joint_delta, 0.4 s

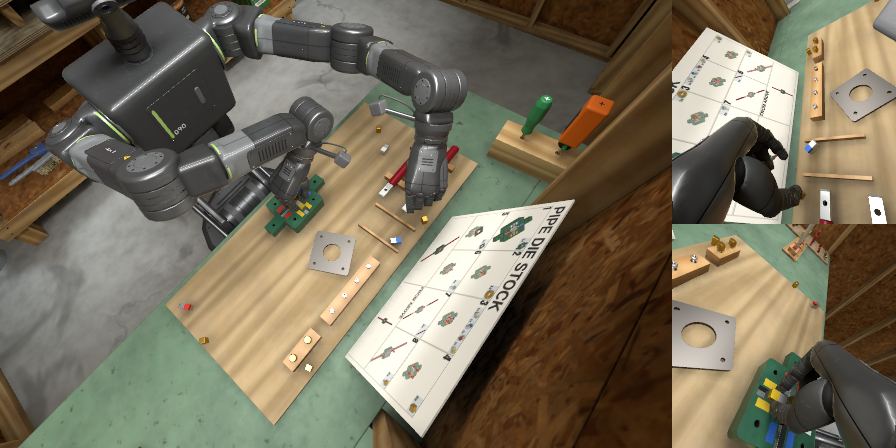R joints 116 -5 -106 78 -76 115 -9, 462 7 61, -1 -2 -100, -4 -100 2, 4, tips 14 32 125, 16 56 127, 6 45 63, -10 42 56, -22 42 51. L joints 99 24 -63 50 93 -78 -36, 687 151 128, 0 0 -100, -50 86 0, 22, tips 15 -21 125, 15 -72 126, 6 -44 75, -10 -40 67, -22 -39 60. Torso joints 167. Base. Camera 819 -164 742, -33 25 -91, 76 64 -10

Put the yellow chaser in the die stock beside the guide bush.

R536530501545514500488506t500494500i499507499m500500501r500500501l500500500 L502501500503500499502501t500500500i499500500m500500500r500500500l500501501 B500500500
